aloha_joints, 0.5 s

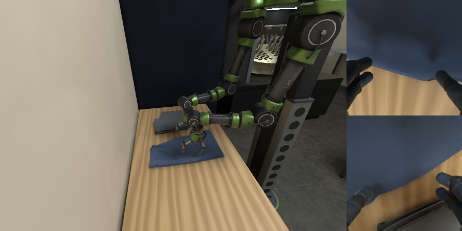R joints -19 12 78 6 -110 20, 523 -77 75, 33 -1 -94, 94 1 33, 90, tips 0 -54 145, 12 53 147, -12 53 147. L joints -14 7 83 4 -110 14, 511 122 74, 35 1 -94, -94 1 -35, 89, tips 0 54 146, 12 -53 147, -12 -52 147. Torso joints 766. Base. Camera 665 829 761, -7 -86 -51, -99 10 -4
[-0.241, 0.130, 1.456, 0.070, -1.916, 0.252, 0.71, 0.000, 0.054, 0.146, 0.012, -0.053, 0.147, -0.012, -0.052, 0.147, -0.327, 0.211, 1.357, 0.105, -1.912, 0.340, 0.71, 0.000, -0.054, 0.145, 0.012, 0.053, 0.147, -0.012, 0.053, 0.147, 0.766, 0.000, 0.000, 0.000]

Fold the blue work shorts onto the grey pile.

[-0.220, 0.268, 1.193, 0.101, -1.963, 0.232, 0.71, 0.000, 0.054, 0.146, 0.012, -0.053, 0.147, -0.012, -0.053, 0.147, -0.305, 0.336, 1.098, 0.149, -1.940, 0.316, 0.71, 0.000, -0.054, 0.145, 0.012, 0.053, 0.146, -0.012, 0.053, 0.146, 0.766, 0.000, 0.000, 0.000]
